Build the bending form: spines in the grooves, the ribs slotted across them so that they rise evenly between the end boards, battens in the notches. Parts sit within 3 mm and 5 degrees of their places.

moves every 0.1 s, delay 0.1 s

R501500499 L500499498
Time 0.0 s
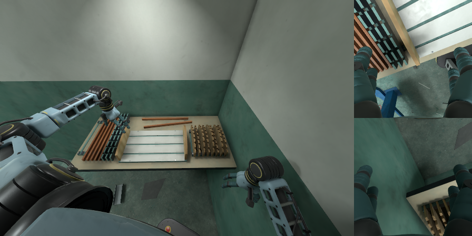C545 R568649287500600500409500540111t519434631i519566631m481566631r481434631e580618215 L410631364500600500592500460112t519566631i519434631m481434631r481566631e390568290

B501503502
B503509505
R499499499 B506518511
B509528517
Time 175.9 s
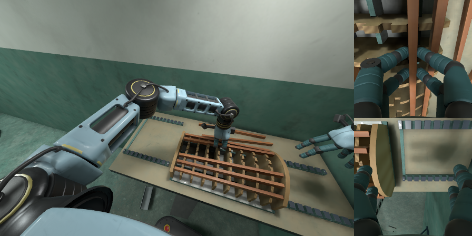C545 R630599301500600500596500473111t519434631i519566631m481566631r481434631e620542225 L551627331511599495528502596008t518512631i519488631m481488631r481512631e472552319

hold
L499500499500500500500m500497500
Lt500501500i500497500r500502500
Lt500502500m500498500r500502500
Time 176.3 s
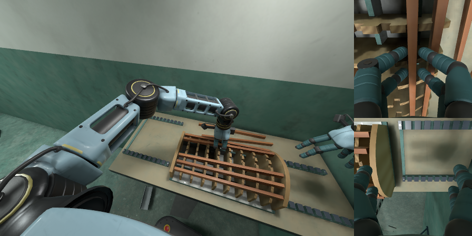C545 R630599301500600500596500473111t519434631i519566631m481566631r481434631e620542224 L551627331511599495528502596015t518515631i519484631m481484631r481515631e472552319

L498496499
L499492499
L499484500m500499500r500501500
L498476500
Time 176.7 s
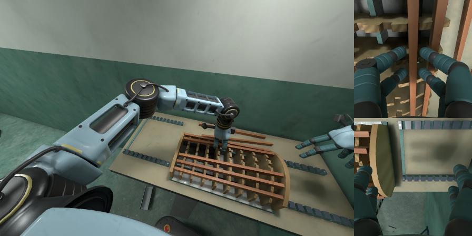C545 R630599301500600500596500473111t519434631i519566631m481566631r481434631e620542224 L551625331511599495528502596018t518517631i519483631m481483631r481517631e472551319

L498466500
L498457500
L498453499
L499455499
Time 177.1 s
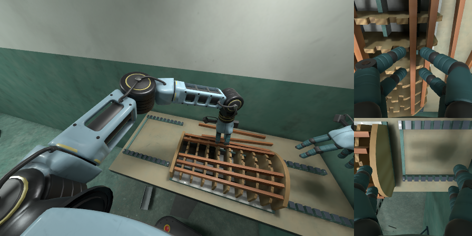C545 R630599301500600500596500473111t519434631i519566631m481566631r481434631e620542224 L551613331511599495528502596018t518517631i519482631m481483631r481517631e470545319

L499462499
L499471499
L498481499
hold
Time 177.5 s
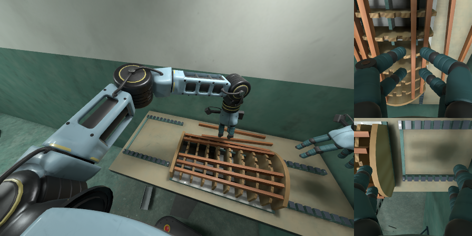C545 R630599301500600500596500473111t519434631i519566631m481566631r481434631e620542224 L551603331511599495528502596018t518517631i519482631m481482631r481517631e470541319

hold
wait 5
L497500500
hold
hold
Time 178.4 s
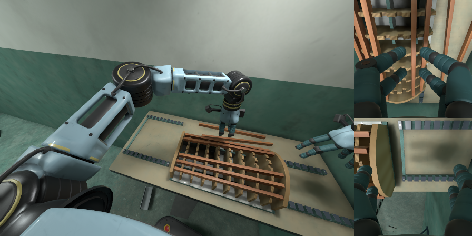C545 R630599301500600500596500473111t519434631i519566631m481566631r481434631e620542224 L551602331511599495528502596018t518517631i519482631m481482631r481517631e470540319

hold
hold
B502501496
B506505485
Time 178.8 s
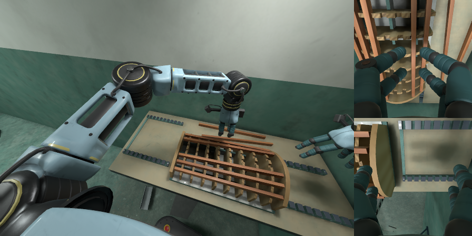C545 R630599301500600500596500473111t519434631i519566631m481566631r481434631e620542224 L551602331511599495528502596018t518517631i519482631m481482631r481517631e470541319

B513510469
B520515454
B525518443
B528521435
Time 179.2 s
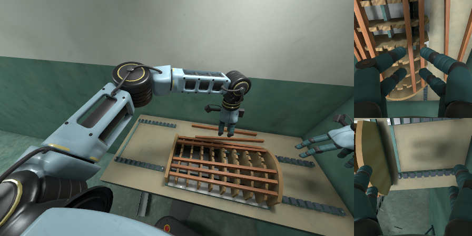C545 R630599301500600500596500473111t519434631i519566631m481566631r481434631e620542227 L551602331511599495528502596018t518517631i519482631m481482631r481517631e468541318

B530522430
B531522430
B530521434
B526518443
